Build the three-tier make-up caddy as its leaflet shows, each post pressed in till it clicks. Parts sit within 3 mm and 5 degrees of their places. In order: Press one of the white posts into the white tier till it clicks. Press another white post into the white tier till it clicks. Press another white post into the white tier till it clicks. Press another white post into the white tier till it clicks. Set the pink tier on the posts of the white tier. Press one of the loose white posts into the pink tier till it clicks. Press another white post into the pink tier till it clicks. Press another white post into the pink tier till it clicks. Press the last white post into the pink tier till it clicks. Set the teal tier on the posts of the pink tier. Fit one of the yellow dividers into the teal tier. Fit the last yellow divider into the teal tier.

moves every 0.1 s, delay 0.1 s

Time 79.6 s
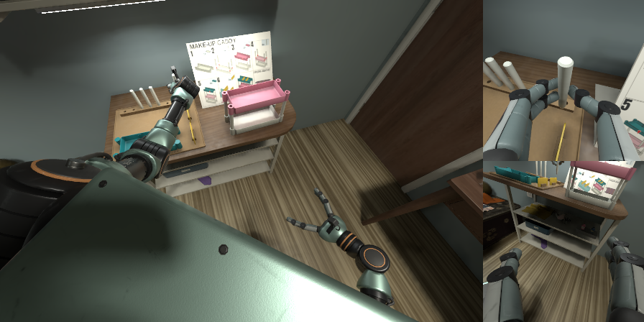C559 R560658300445535576573477564126t500425646i512574647m488574647e563621183 L425631440455547576586500551010t500514645i512488647m488487646e434605317

L553484496500512499500
L554483496500512499500
L552482497500513500500
L553481497500513500500
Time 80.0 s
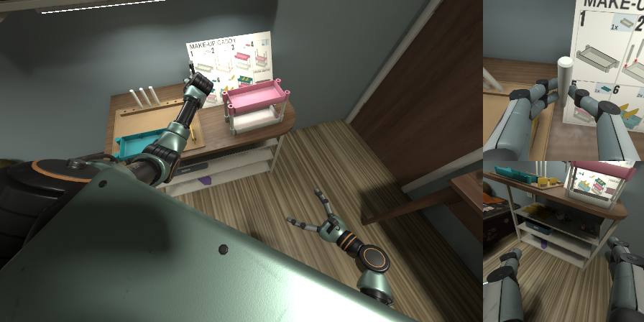C559 R560658300445535576573477564126t500425646i512574647m488574647e563621183 L448625439469548582594500535010t500514645i512488647m488487646e441608315

L552481498500513500500
L552481499500513500500
L553480499501514500500
L552480499501514500500
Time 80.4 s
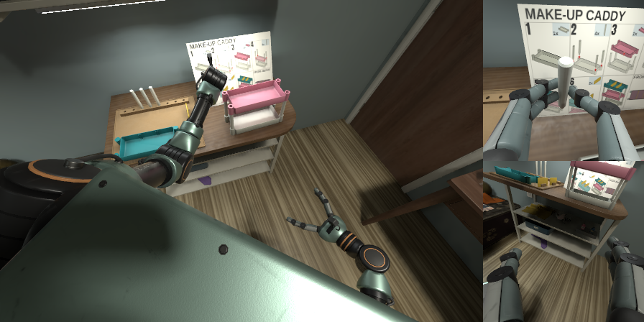C559 R560658300445535576573477564126t500425646i512574647m488574647e563621183 L471617438486548586599501516010t500514645i512488647m488487646e451609315

L551481499500514499500
L552481500500515499500
L552482500500514500500
L553482500500514500500
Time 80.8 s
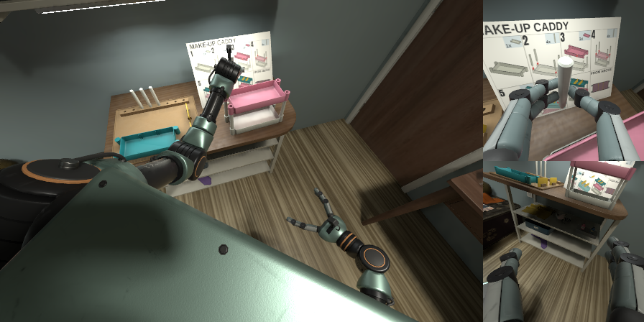C559 R560658300445535576573477564126t500425646i512574647m488574647e562621183 L493610439504548588600500496010t500514645i512488647m488487646e461606317

L553483500500514500500
L552485499500514499500
L553486498501514499500
L553487497501514499500
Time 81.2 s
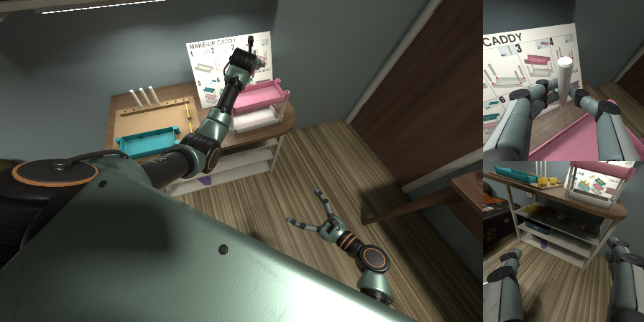C559 R560658300445535576574477564126t500425646i512574647m488574647e562621183 L516603439521548585597500476010t500514645i512488647m488487646e471601320

L552489495500514500500
L548491494500513500500
L537494494500510500500
L524497495500506499500
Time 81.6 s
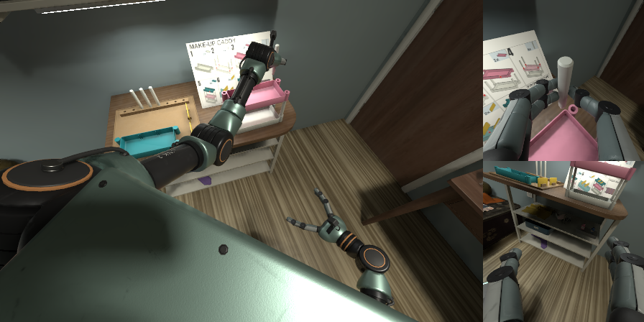C559 R560658300445535576574477564126t500425646i512574647m488574647e562621183 L538600438537547580591500458010t500514645i512488647m488487646e481593322

L511497497
hold
L499498499
L499499499
hold
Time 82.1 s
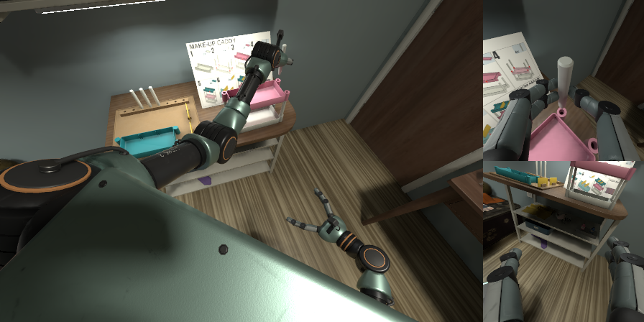C559 R560658300445535576573477564126t500425646i512574647m488574647e562621183 L542599437540547579589500455010t500514645i512488647m488487646e483591322

hold
L499505499499500501500
L499511498
L499513498499500501500
L499513498
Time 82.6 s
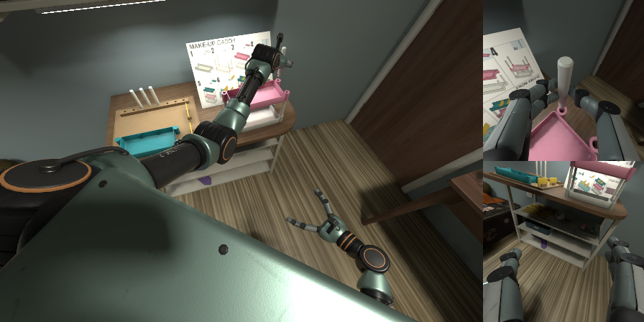C559 R560658300445535576573477564126t500425646i512574647m488574647e562621183 L542602437539548578589500455010t500514645i512488647m488487646e483591322

L499511499
L499510499
L499510499
L499511499
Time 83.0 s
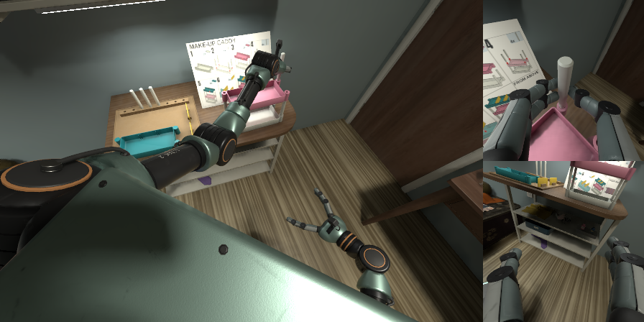C559 R560658300445535576573477564126t500425646i512574647m488574647e562621183 L542607437539549578589500455010t500514645i512488647m488487646e483592321

L499511499
L499510499
L499510499
L499510499498500501500
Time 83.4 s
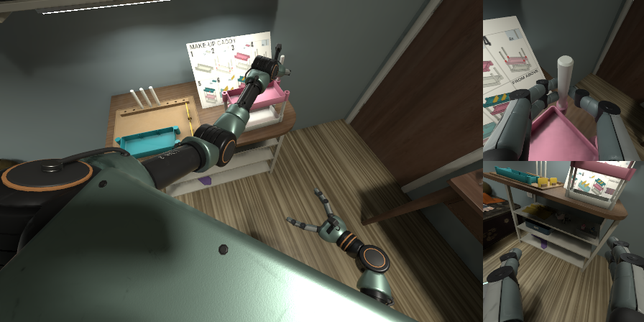C559 R560658300445535576573477564126t500425646i512574647m488574647e562621184 L543610437539548579589500455009t500514645i512488647m488487646e483593322

hold
hold
L499503499t500491496i500507498m500507498
L499498499t500497499i500502499m500502499
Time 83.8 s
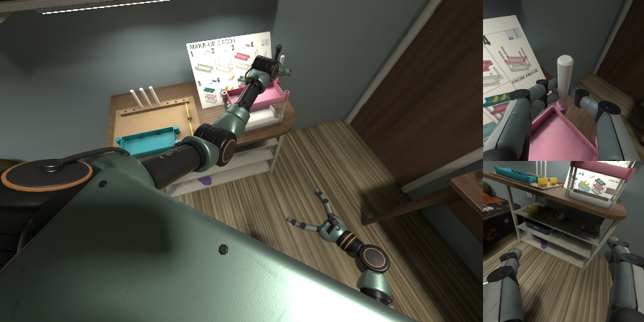C559 R560658300445535576573477564126t500425646i512574647m488574647e562621184 L543610437539548578589500455009t500514645i512488647m488487646e483593322

L499498499t500501500i500499500m500499500
Lt500502500i500498500m500498500
Lt500503500i500497500m500497500
Lt500504500i500496500m500496500
